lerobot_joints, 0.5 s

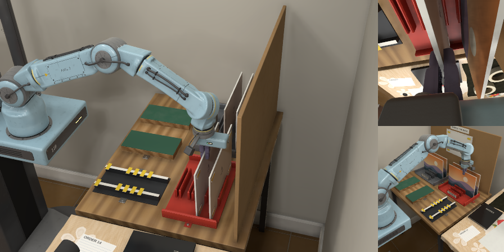R joints -5 62 -14 56 -6 74 -120, 742 -12 198, 1 0 -100, 100 1 1, 4. Torso joints 581. Base. Camera 1089 -1114 1181, -27 75 -60, 95 31 -4
{"j1.pos": -4.9, "j2.pos": 61.9, "j3.pos": -14.4, "j4.pos": 55.9, "j5.pos": -6.3, "j6.pos": 74.4, "j7.pos": -119.8, "grip.pos": 5, "t1.pos": 580.8, "forward.pos": 0.0, "left.pos": 0.0, "turn_left.pos": 0.0}

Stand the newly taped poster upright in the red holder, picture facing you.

{"j1.pos": -4.8, "j2.pos": 62.2, "j3.pos": -14.4, "j4.pos": 55.4, "j5.pos": -6.6, "j6.pos": 75.1, "j7.pos": -120.0, "grip.pos": 26, "t1.pos": 580.7, "forward.pos": 0.0, "left.pos": 0.0, "turn_left.pos": 0.0}
